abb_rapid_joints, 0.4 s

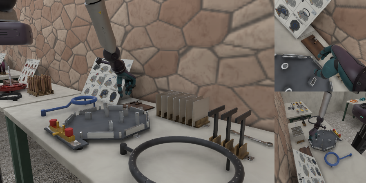R joints 36 78 30 95 -30 -8 -36, 554 -1 937, -1 0 -100, 83 56 0, 42, tips 15 18 125, 24 75 125, 6 75 125, -10 40 66, -21 40 59. Torso joints 961. Base. Camera 157 -1024 1189, 41 89 -22, 91 -42 -2
MoveAbsJ [35.9,78.4,30.3,94.8,-30.3,-8.2,-36.5], vmax, fine, tool0;
g_MoveTo 42.4;
Set_thumb [15.0,17.9,124.5];
Set_index [23.7,75.4,125.3];
Set_middle [6.2,75.3,125.1];
Set_ring [-10.1,40.1,65.9];
Set_little [-21.1,39.5,59.1];
Set_torso [960.5];
Set_base [0.0,0.0,0.0];

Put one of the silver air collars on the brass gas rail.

MoveAbsJ [28.1,90.2,35.8,69.9,-31.1,3.8,-36.5], vmax, fine, tool0;
g_MoveTo 42.5;
Set_thumb [15.1,17.4,124.5];
Set_index [23.7,76.2,125.3];
Set_middle [6.1,76.2,125.1];
Set_ring [-10.2,40.1,65.9];
Set_little [-20.9,39.6,59.1];
